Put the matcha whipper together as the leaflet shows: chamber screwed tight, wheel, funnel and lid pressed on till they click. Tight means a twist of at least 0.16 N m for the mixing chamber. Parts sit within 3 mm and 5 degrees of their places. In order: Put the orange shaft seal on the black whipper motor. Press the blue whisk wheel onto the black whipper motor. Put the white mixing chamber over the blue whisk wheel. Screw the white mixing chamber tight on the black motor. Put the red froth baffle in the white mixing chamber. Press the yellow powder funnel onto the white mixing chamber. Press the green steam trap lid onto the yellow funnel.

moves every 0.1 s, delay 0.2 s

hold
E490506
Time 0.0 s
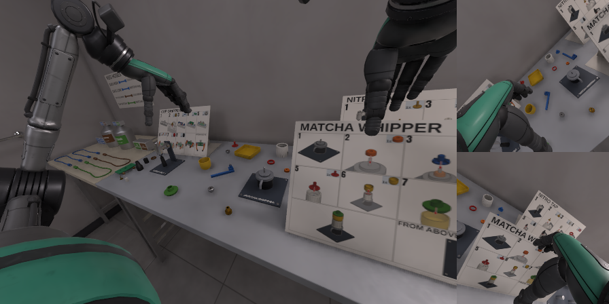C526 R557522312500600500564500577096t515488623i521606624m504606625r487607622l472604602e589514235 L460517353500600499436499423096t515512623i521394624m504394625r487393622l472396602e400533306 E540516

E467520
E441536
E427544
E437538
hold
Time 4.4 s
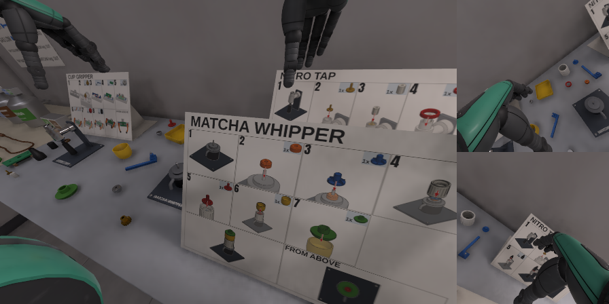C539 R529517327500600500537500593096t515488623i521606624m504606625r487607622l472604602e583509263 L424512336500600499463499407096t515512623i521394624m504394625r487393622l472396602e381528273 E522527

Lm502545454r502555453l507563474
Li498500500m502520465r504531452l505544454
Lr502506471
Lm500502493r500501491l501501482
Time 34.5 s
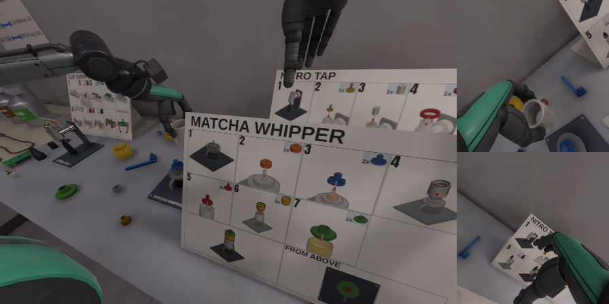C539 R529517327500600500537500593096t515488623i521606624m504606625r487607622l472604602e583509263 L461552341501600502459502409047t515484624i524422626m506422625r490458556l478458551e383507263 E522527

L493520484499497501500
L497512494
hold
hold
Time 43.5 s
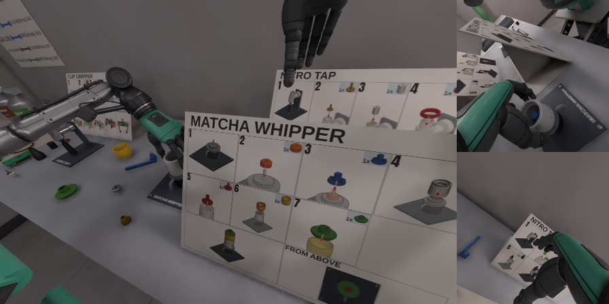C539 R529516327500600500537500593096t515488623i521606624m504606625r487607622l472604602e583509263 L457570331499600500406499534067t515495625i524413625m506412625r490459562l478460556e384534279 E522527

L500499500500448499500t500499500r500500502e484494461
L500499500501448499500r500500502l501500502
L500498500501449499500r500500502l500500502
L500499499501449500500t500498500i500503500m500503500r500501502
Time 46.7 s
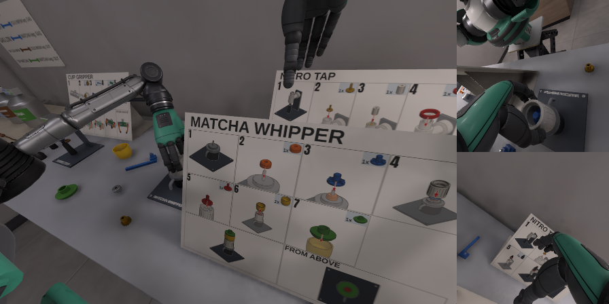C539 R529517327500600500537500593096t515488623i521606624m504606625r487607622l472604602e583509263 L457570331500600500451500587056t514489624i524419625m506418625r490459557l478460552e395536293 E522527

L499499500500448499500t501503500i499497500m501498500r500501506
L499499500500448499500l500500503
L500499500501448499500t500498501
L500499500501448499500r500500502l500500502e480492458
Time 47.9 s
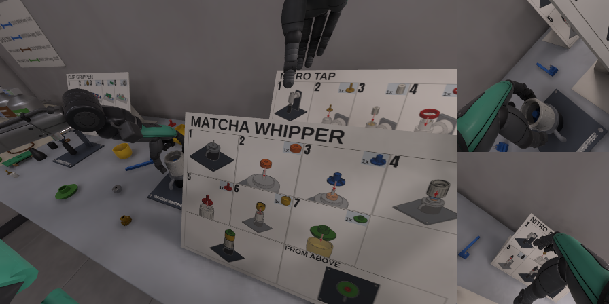C539 R529517327500600500537500593096t515488623i521606624m504606625r487607622l472604602e583509263 L458571331500600499453500412061t515491625i523416625m507415625r490460566l478461559e377529260 E522527

Lt500491500i500511500m500512500r500500501
L499499500500504500500t500494500i500502500m500502500
L499500499500521501500t501485498i499506499m500505498r499500498l500500498e498502493
L499500499500539501500t501474494i499511498m499509496r500500497
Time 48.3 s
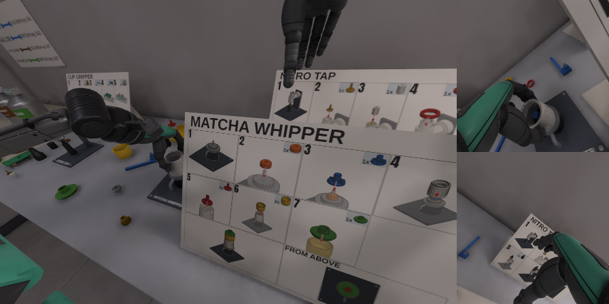C539 R529517327500600500537500593096t515488623i521606624m504606625r487607622l472604602e583509263 L458570331500600500462500408050t515486625i524422626m507422626r490460566l479461560e377529261 E522527

L499500499500549500500t501473494i499514498m499512497l501500497
L499500500500551500500t501472493i499518497m500516496r500500497l501500497
L500500500500551500500r500500497
L500500500500552500500r500500497l500500498
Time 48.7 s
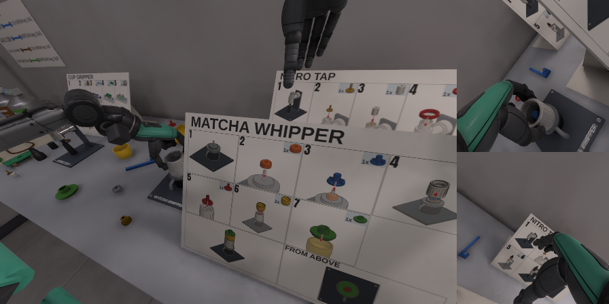C539 R529517327500600501537500593096t515488623i521606624m504606625r487607622l472604602e583510263 L458571331499600500416499446048t516483624i524421625m506421625r490460563l479461557e377530261 E522527

L500500500500552499500r500500497l500500498
L500500500500551500500
L500500499500551500500r500499497l500499498
L500500499500551501500
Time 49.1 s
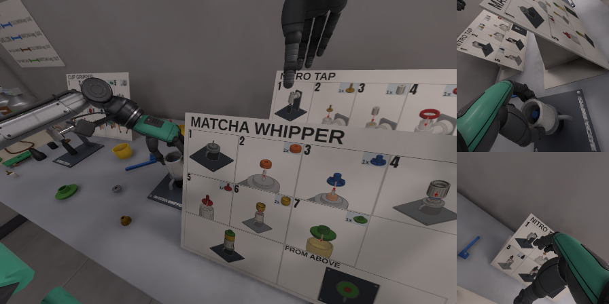C539 R529517327500600501538500593096t515488623i521606624m504606625r487607622l472604602e583509263 L457571331500600500401500515047t515484624i524422625m506422625r490460559l479461554e382533274 E522527

L500500499500551501500
L500500499500551501500t502471493m500514497r499499499l500499499e528504537
L499501499500552501500
L499501499500549501500t497470493m501512497r500499499l500499499
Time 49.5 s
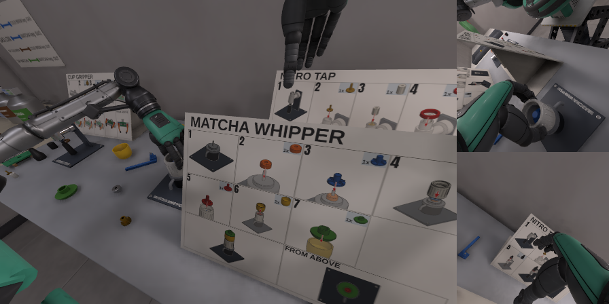C539 R529517327500600500538500593096t515488623i521606624m504606625r487607622l472604602e583509262 L457571331501600500435500576047t519485625i524423625m505423625r490459557l479460552e392536290 E522527

L499500499500532501500t491471493r500499499l500499499
Lt486472493m501513497
hold
Lt484473492i499512497m501513496r500499499
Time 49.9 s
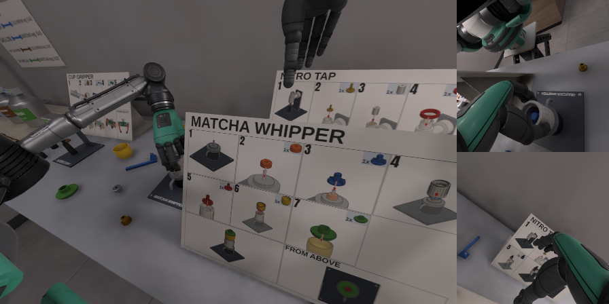C539 R529517327500600501538500593096t515488623i521606624m504606625r487607622l472604602e583509263 L457570331500600499475501597043t526482624i523425625m505423625r490458556l478458551e399537297 E522527

L503500501501501500500t493480495i500509498m501510497r500499500
Lt495493499i500503499m501504499
Lt500501500i500499500m500499500r500501500
Lt499502500
L502500500t498502500i500499500m500498500
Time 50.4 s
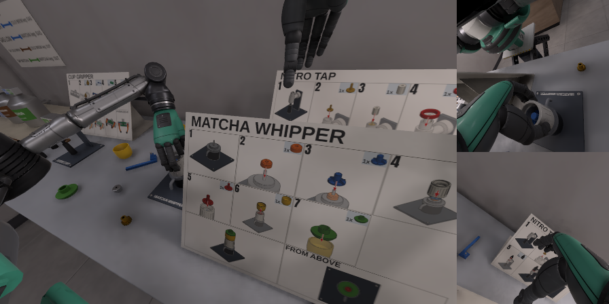C539 R529517327500600500537500593096t515488623i521606624m504606625r487607622l472604602e583509263 L457570331500600500476500597045t528482624i524424625m505422625r490457556l478458551e399537297 E522527

Lt498502500i500498500m500498500
Lt496506500i500495500m500495500r500500502l500501501
Lt491512500i500488500m500490500r500501504
L500500500500500500500t489514500i500489500m501490500r499499505l501502505
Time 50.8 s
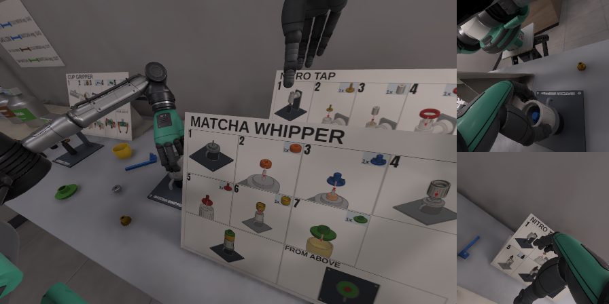C539 R529517327500600500537500593096t515488623i521606624m504606625r487607622l472604602e583509263 L457571331500600500476500597052t526487624i524421625m505419625r490458556l478458551e399537297 E522527

Lt492508500r500501506l501501503
Lt496502500l501501506
Lr500502503
Lr500500502l500501504
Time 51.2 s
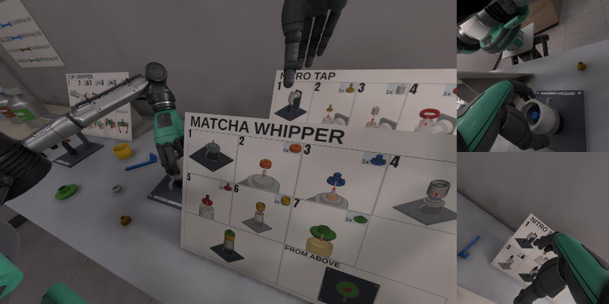C539 R529517327500600500537500593096t515488623i521606624m504606625r487607622l472604602e583509263 L457571331500600500476500597074t516498624i524410625m506410625r490459563l479460556e399537297 E522527

Lr500500502
hold
Lr500500501
hold
L500498500
L500487500e500488500
L501475500500499500500e500478500
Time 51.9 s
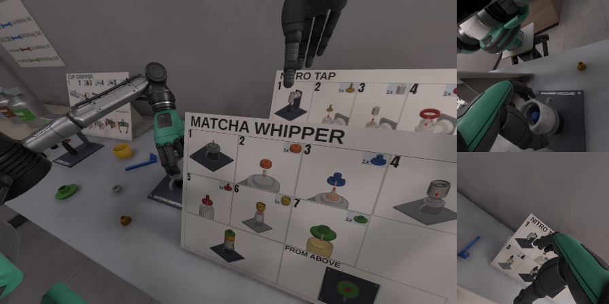C539 R529517327500600500537500593096t515488623i521606624m504606625r487607622l472604602e583509263 L457571331500600500476500597073t516497624i524410625m506409625r490460566l478461560e399537297 E522527

L501471500500492500500e498481498
L500475501500485500500e496490496
L499478505500481500500e496494496
L500480509500480499500e497495497
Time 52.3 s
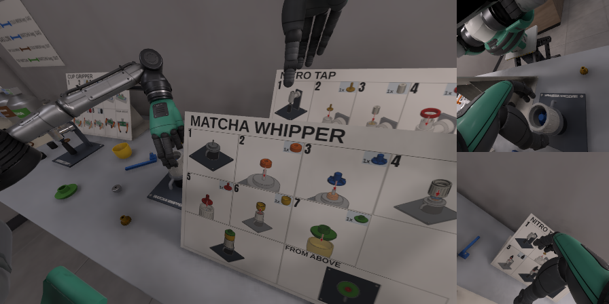C539 R529516327500600500538500593096t515488623i521606624m504606625r487607622l472604602e582509263 L457561331500600500470500595073t516497624i524410625m506409625r490460566l478461560e398530297 E522527

L501486514500480499500e499497499
L501492518500480500500e501498501
L501498521500480500500e502499502
L501502521500480500500e501500501
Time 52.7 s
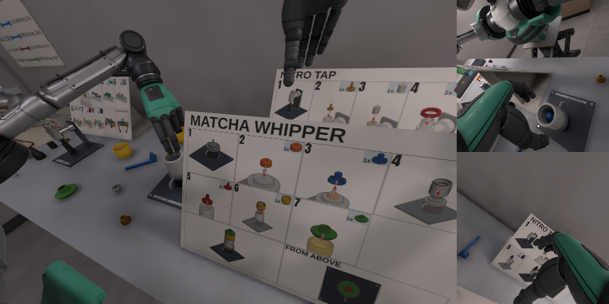C539 R529516327500600500537500593096t515488623i521606624m504606625r487607622l472604602e583509263 L458554336500600500444500583073t516497624i524410625m506409625r490460566l478461560e398528296 E522527

L501506520500480500500e499501499
L501509519500481500500
L501511519501481500500
L501512518501480500500
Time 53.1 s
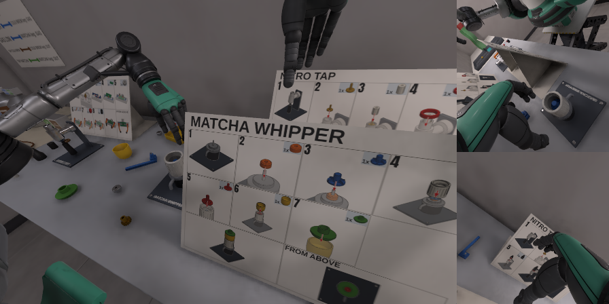C539 R529517327500600500537500593096t515488623i521606624m504606625r487607622l472604602e583509263 L458556344500600499423500564073t516497624i524410625m506409625r490460566l478461560e398529296 E522527

L501513517501480500500
L501514515500480499500
L501515515501480499500
L500517514501480500500
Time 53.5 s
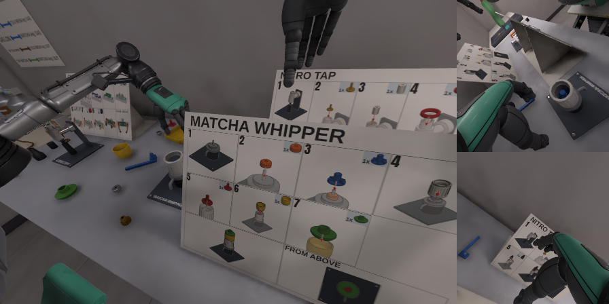C539 R529516327500600500537500593096t515488623i521606624m504606625r487607622l472604602e583509263 L459561352500600500409500541073t516497624i524410625m506409625r490460566l478461560e397530295 E522527

L501517514500481500500
L500516513500482500500
L500509508501488500500
L500503502
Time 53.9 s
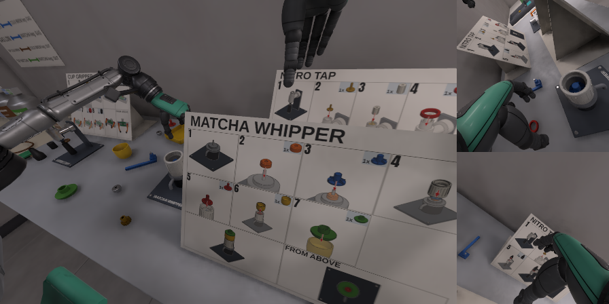C539 R529516327500600500537500593096t515488623i521606624m504606625r487607622l472604602e583509263 L459568358500600499401500514073t516497624i524410625m506409625r490460566l478461560e395532293 E522527

hold
hold
L500500500
B500506500
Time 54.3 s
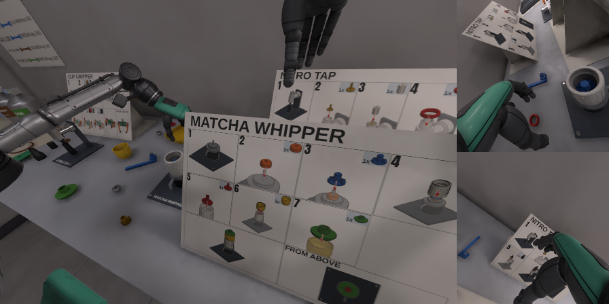C539 R529516327500600500537500593096t515488623i521606624m504606625r487607622l472604602e583509263 L459570359500600500400500506073t516497624i524410625m506409625r490460566l478461560e394532292 E522527

B500517500
B501530500
B501541501
B501549501
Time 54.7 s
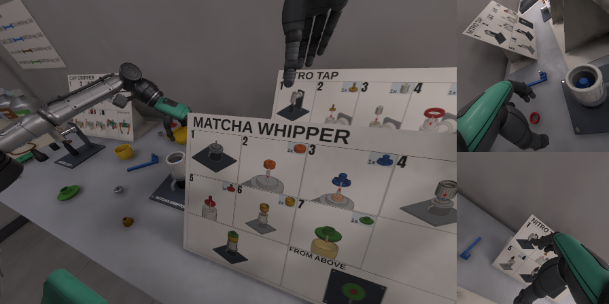C539 R529516327499600501538500593096t515488623i521606624m504606625r487607622l472604602e582509263 L459570359500600501400499507073t516497624i524410625m506409625r490460566l478461560e393532293 E522527

B500554501
B500555501
B500554501
B501550501
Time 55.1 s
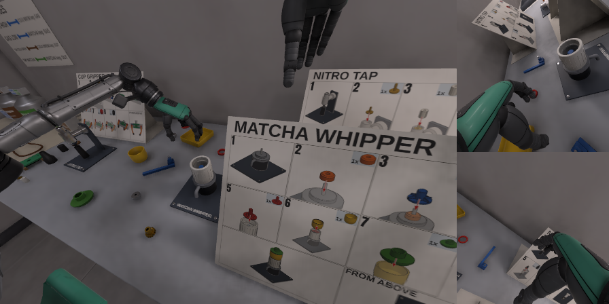C539 R529517327500600500537500593096t515488623i521606624m504606625r487607622l472604602e583509263 L459570359500600500400500507073t516497624i524410625m506409625r490460566l478461560e394532292 E522527

B501543501
B500533501
B500521501
hold
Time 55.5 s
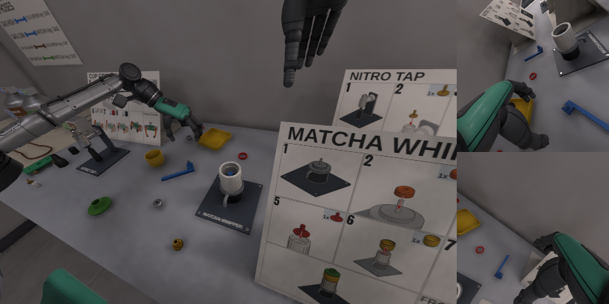C539 R529517327500600500537500593096t515488623i521606624m504606625r487607622l472604602e584509262 L460570359500600500400500506073t516497624i524410625m506409625r490460566l478461560e395532291 E522527

hold
hold
hold
hold
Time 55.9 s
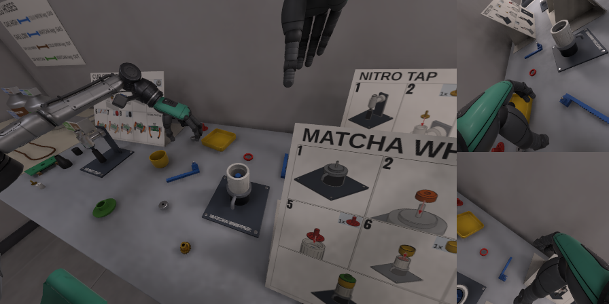C539 R529517327500600500538500593096t515488623i521606624m504606625r487607622l472604602e582509263 L459570359500600500400500507073t516497624i524410625m506409625r490460566l478461560e393532292 E522527

hold
hold
hold
L502499512500492500500t499496500i500506500m500504500
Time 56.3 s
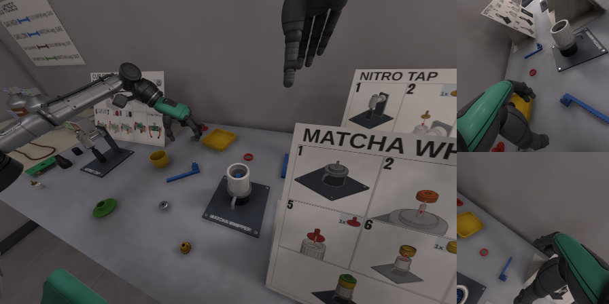C539 R529517327500600500537500593096t515488623i521606624m504606625r487607622l472604602e583509263 L459570359500600500400500507073t516497624i524410625m506409625r490460566l478461560e394532292 E522527

L502498524500484500500t499490500i500511500m500510500
L503498531500480500500t500488500i500514500m500512500
L503498531500480500500t500488500i500513500m500512500
L503498531500480500500t500489500i500510500m500512500
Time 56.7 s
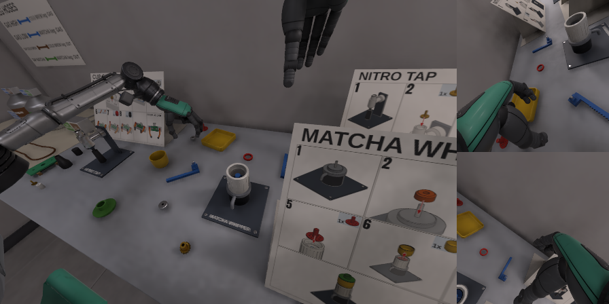C539 R529517327500600500537500593096t515488623i521606624m504606625r487607622l472604602e583509263 L460570367500600500401500489055t515489624i524420625m506418625r490460566l478461560e396532294 E522527

L503497531501479500500t500491500i500504500m500505500
L503497531501479500500t500498500i500502500m500505500
L503497531501479500500t500497500
L503498531500480500500i500501500e515494512
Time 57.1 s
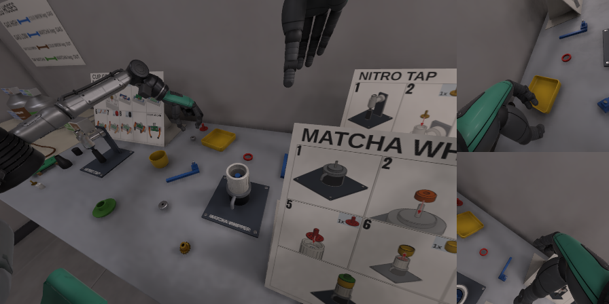C539 R529517327500600500538500593096t515488623i521606624m504606625r487607622l472604602e583509263 L462569379500600500408500461036t515479624i524429625m506428625r490460566l478461560e401532299 E522527

L504498531500480500500t501490498i499505499m500505498r500500498l501499498e516493511
L504497531501480500500t500498500i500500501m500501500r500500501l501500500
L504497531501479500500t500501500m500499500r500500501
L503498531501479500500l500500501
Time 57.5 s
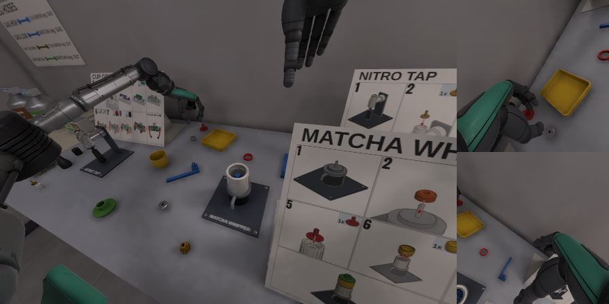C539 R529517327500600500537500593096t515488623i521606624m504606625r487607622l472604602e583509263 L463569392500600499422499437026t516473624i523432625m506432624r490460565l479461559e407530303 E522527

L503499531501479500500
L503503530501480500500
L504509527501480500500
L503518520501481500500
